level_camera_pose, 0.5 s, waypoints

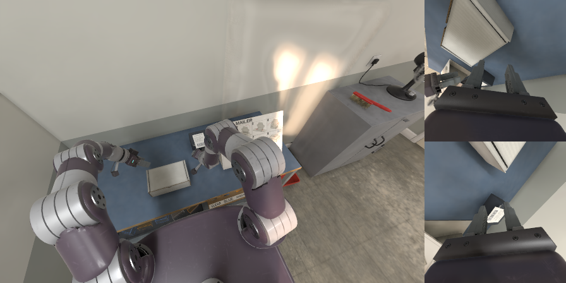R -88 811 510, -37 72 59, -81 -56 17, 38. L -368 776 439, 41 88 24, -77 20 61, 47. Base. Head -18 53. Camera 940, 0 80 60, 100 0 0
R478703377463572559419444517038 L408694360541588524423520561047 B500500500 E500500

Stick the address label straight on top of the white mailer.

R487704386460552575462416538038 L411693353545587518452507587031
